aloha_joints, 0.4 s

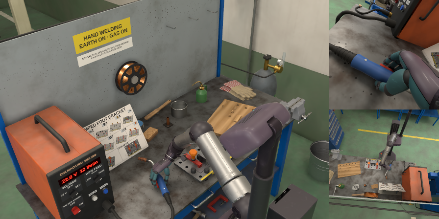R joints 15 68 -5 67 -125 -72 63, 593 -15 18, -17 23 -96, 30 94 17, 33, tips 20 26 124, 22 77 125, 2 70 127, -13 62 120, -27 67 109. Torso joints 746. Base. Camera -373 750 1332, 63 -53 -57, -67 -74 -5
[0.258, 1.189, -0.088, 1.169, -2.180, -1.259, 1.091, 0.34, 0.020, 0.026, 0.124, 0.022, 0.077, 0.125, 0.002, 0.070, 0.127, -0.013, 0.062, 0.120, -0.027, 0.067, 0.109, 0.746, 0.000, 0.000, 0.000]

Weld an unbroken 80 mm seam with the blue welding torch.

[0.259, 1.183, -0.083, 1.185, -2.176, -1.239, 1.069, 0.68, 0.018, 0.003, 0.124, 0.023, 0.096, 0.125, 0.002, 0.089, 0.125, -0.014, 0.088, 0.121, -0.028, 0.088, 0.109, 0.746, 0.000, 0.000, 0.000]
